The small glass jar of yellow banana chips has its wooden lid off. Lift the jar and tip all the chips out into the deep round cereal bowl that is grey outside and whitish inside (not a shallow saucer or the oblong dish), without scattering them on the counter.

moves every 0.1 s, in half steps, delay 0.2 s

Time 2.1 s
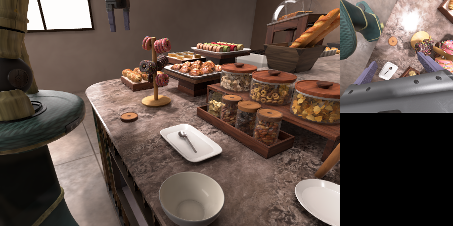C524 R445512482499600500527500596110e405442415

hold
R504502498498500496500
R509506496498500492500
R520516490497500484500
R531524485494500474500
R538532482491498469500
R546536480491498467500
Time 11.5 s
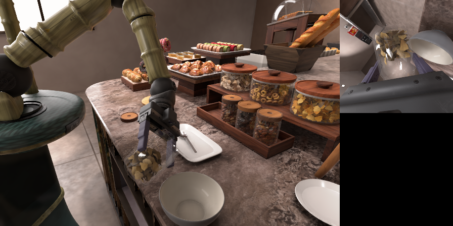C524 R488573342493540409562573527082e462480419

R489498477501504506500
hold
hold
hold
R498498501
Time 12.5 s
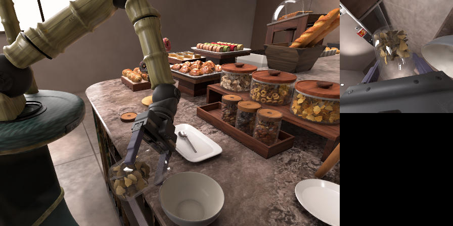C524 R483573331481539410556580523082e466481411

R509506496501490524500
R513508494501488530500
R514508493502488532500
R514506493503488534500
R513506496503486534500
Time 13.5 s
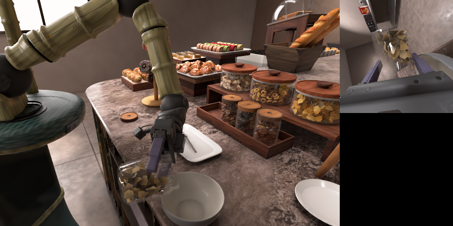C524 R489577329481533408506594533082e471487406

R513496498496490533500
R513498498495492531500
R513498498497492530500
R511498499498492532500
R512498501497494530500
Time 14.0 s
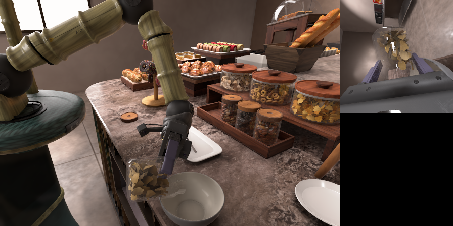C524 R492577328480525405473592530082e474492405

R512498501495494531500
R512498501495494531500
R512498501497496530500
R512496501497496530500
R512498501498496532500
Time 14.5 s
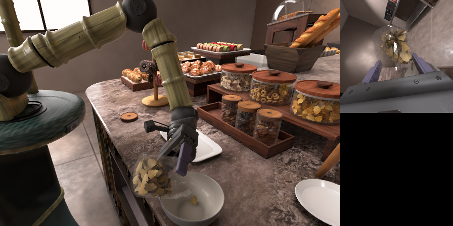C524 R496577328480517403445580525082e476497404

R512500501498496532500
R512500501495496531500
R512500501495498531500
R511500504497498530500
R511500504497498530500e507516492
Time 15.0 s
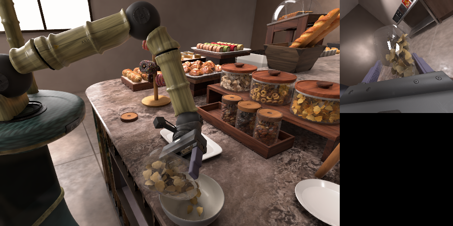C524 R499577328480508402423560521082e478502404

R510500502498500532500
R512496501498500532500
R512494503497500530500
R511494504496500529500
R508494503498500523500
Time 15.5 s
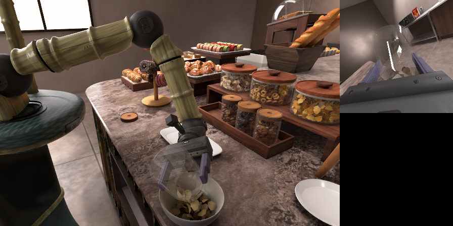C524 R502577329479501402408535519082e480507402

R505494502499500516500
R501496502497500508500
hold
R500498500500500500500
hold
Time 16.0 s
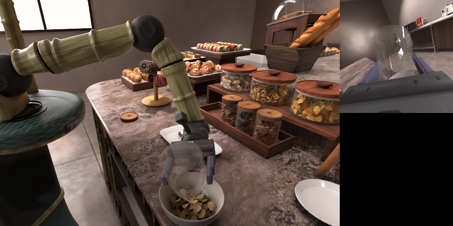C524 R504576329480495402403518519082e481510402

hold
R500496504501498497500
R501492511501496493500
R504484522504494485500
R509478536508488476500
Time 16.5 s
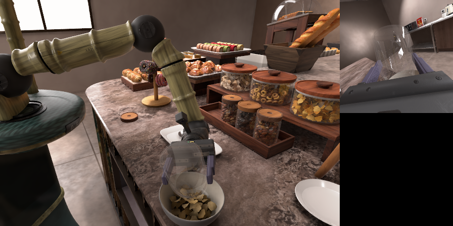C524 R504576330480495402403518518082e481509403

R513474554510484466500
R516472570511480455500
R520476582512478447500
R522484591514476442500e460454551
R525492597515476439500e460464551
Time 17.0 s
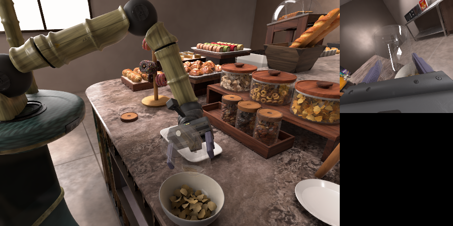C524 R507570342493506400410543509082e475497411

R526498599515476439500
R525500601519478439500
R525500601523478442500
R525500601527480442500
R525500601530480443500
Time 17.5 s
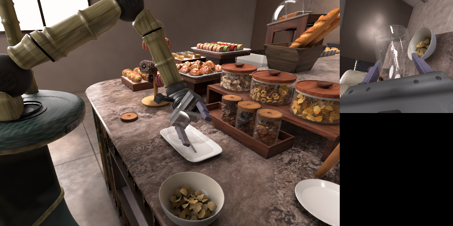C524 R514569368522517404447585503082e464489426

R526500603534480446500
R525500606537482449500
R525500606543484450500e472490525
R526500608545484451500e475490521
R526500608547484455500
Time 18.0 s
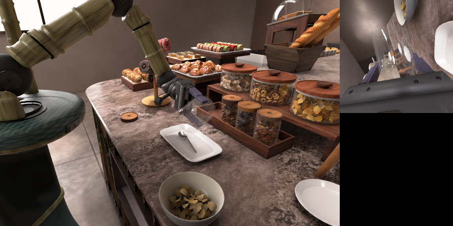C524 R522569397550525417495597526082e454486438

R526500608549486459500
R524500609553486463500
R524500609555486467500
R524498609557488470500
R524500609557490475500
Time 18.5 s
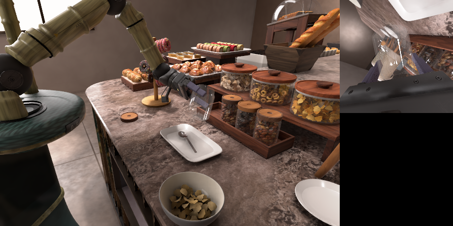C524 R529570426572533439525570567082e447484444

R527500607557492479500
R529502606556494482500
R539502594547498486500
R551506582536504491500
R562512563522510494500
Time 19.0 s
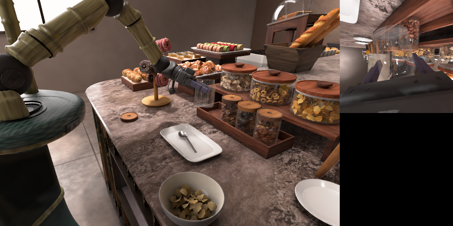C524 R537570456584540464530519593082e445486447

R567518545507512497500
R548530526502510499500
R527546514
R512552507500502500500
R504548505
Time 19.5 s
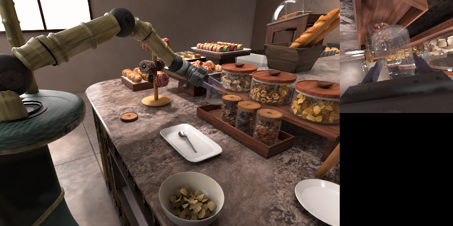C524 R552575471583543465539500592082e454504450

R497540504
R496536502
R502530495
R504524494
R502512495
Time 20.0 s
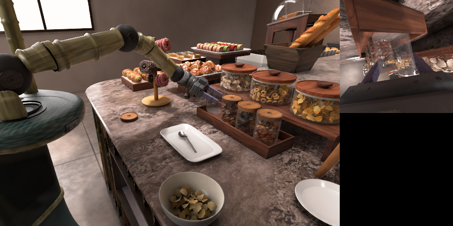C524 R553588474583543464540500592082e456517452

Re506504495
hold
hold
R500498500
hold
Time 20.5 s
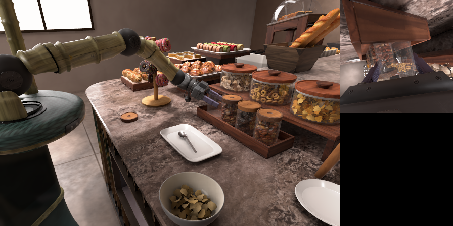C524 R553591473583543464540500592082e457520452

hold
hold
hold
hold
R498500501500500500528
R496500502
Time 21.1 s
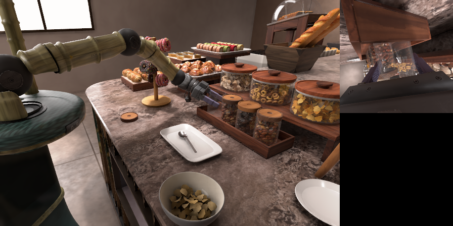C524 R554591473583543464540500592082e457520451

hold
hold
R496498502500498500500
R490494503500494500500
R478488509499490498500
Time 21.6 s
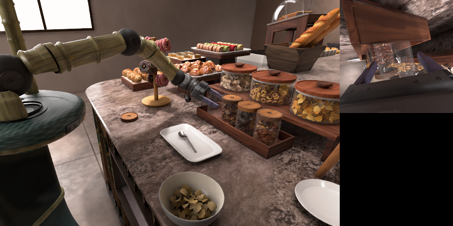C524 R554591473583543464540500592110e457520452

R462474514499484498500
R459468507500478500500
R456462501500476500500
R449462500500474500500
R443458497501472502500
